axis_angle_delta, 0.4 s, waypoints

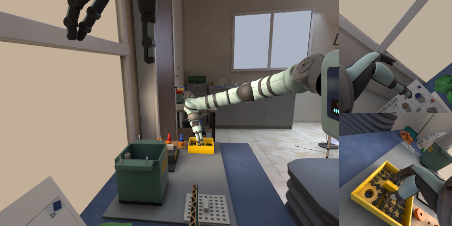R 428 -474 40, -21 0 -98, 2 100 0, 29, tips 12 18 104, 20 60 106, 6 60 105. L 537 239 445, 34 0 -94, -94 0 -34, 81, tips 13 10 103, 18 -89 104, 3 -90 105. Base. Camera 426 501 413, 15 -96 -22, -99 -15 -4

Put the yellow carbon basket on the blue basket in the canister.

right position: 0.0 0.0 0.0; gripper: 1.6; thumb: 0.0 0.7 0.1; index: 0.0 -1.0 0.0; middle: 0.0 -0.7 0.0
left position: 0.0 0.0 0.0
base: 0.0 0.0 0.0
